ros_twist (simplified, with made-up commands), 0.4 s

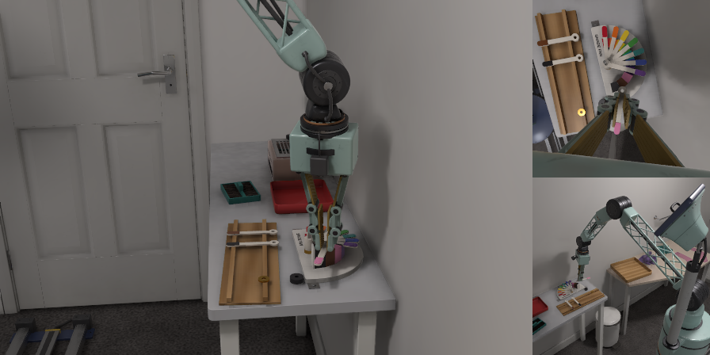R 918 126 94, 4 10 -99, 94 -34 0, 10. Base. Camera 723 -995 649, 6 93 -35, 100 -8 -2

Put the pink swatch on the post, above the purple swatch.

twist: {linear: {x: -0.004, y: 0.052, z: 0.022}, angular: {x: -0.03, y: 0.01, z: 0.74}}
gripper: {position: 0.008}
cmd_vel: {linear: {x: 0.000, y: 0.000}, angular: {z: 0.000}}
